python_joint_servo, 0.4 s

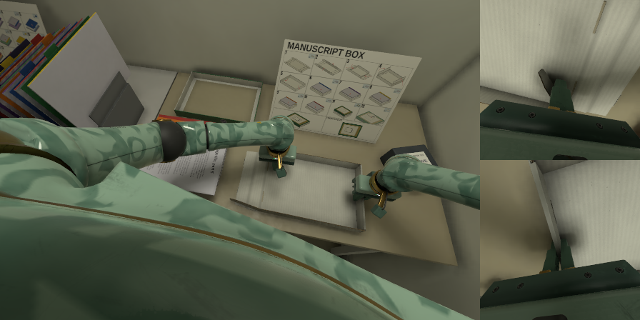R joints 73 35 -122 80 91 -53 58, 426 -255 820, 1 -1 -100, -20 98 -1, 6. L joints 41 10 -69 69 68 -87 90, 421 32 820, 2 -12 -99, -20 97 -12, 0. Torso joints 460. Base. Camera 89 25 1477, 41 18 -89, 41 -91 0
right.servo_j([1.275, 0.607, -2.137, 1.390, 1.585, -0.925, 1.012])
right.gripper.move(0.006)
left.servo_j([0.718, 0.182, -1.212, 1.211, 1.194, -1.512, 1.575])
left.gripper.move(0.000)
torso.move(0.460)
base.move(0.000, 0.000, 0.000)

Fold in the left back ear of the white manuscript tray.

right.servo_j([1.275, 0.608, -2.137, 1.392, 1.585, -0.925, 1.012])
right.gripper.move(0.000)
left.servo_j([0.804, 0.019, -1.181, 0.903, 1.203, -1.438, 1.430])
